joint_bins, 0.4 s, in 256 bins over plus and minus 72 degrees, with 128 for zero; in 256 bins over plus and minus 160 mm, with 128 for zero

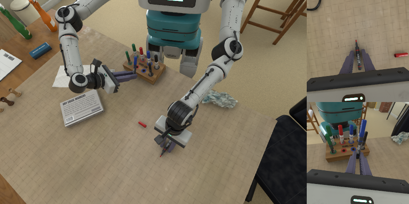R joints 82 36 -94 67 142 -99 73, 407 -129 962, -64 55 -54, 66 75 -2, 12. L joints 77 5 -66 36 62 -77 8, 692 93 886, 25 -10 -96, -36 -93 0, 29. Torso joints 367. Camera 815 112 1598, -41 -16 -90, -23 97 -7

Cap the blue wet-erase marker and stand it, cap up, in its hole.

150 117 117 139 83 147 150 0 128 128 128 128 128 128 128 57 128
